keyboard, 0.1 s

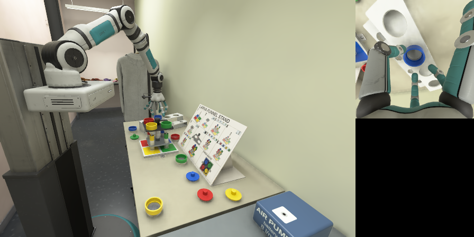R -139 350 1155, 0 100 0, 72 0 69, 70, tips 0 -43 147, 112 -37 129, 25 35 147, -25 35 147, -113 -36 129. Base. Camera 473, 1 32 95, 100 -2 0

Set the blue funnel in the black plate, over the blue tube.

-
